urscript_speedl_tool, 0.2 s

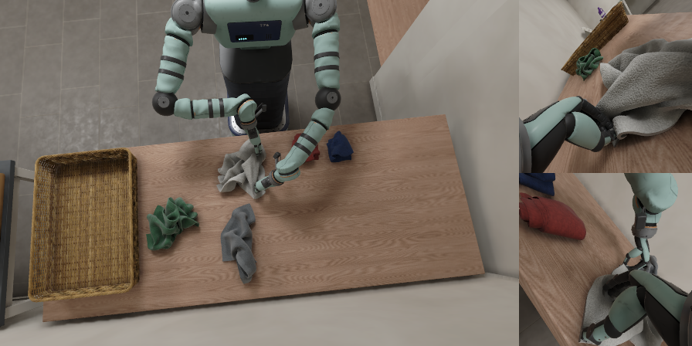R -28 1167 360, 1 100 -4, 27 -4 -96, 65, tips 12 1 105, 18 78 106, 4 78 106. L -5 1173 176, -3 100 -1, 88 3 48, 0, tips 14 -35 103, 17 -48 105, 4 -46 104. Base. Camera 1186, -1 98 20, 100 1 0

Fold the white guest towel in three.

speedl(in_tool([-0.001, 0.003, 0.001, 0.00, 0.00, 0.00]), a=5) # right
rq_move(51) # right
set_thumb([0.000, 0.000, 0.000]) # right
set_index([0.000, 0.000, 0.000]) # right
set_middle([0.000, 0.000, 0.000]) # right
speedl(in_tool([0.000, 0.000, 0.000, 0.00, 0.00, 0.00]), a=5) # left
rq_move(255) # left
set_thumb([0.000, 0.000, 0.000]) # left
set_index([0.000, 0.000, 0.000]) # left
set_middle([0.000, 0.000, 0.000]) # left
set_base([0.000, 0.000, 0.00])
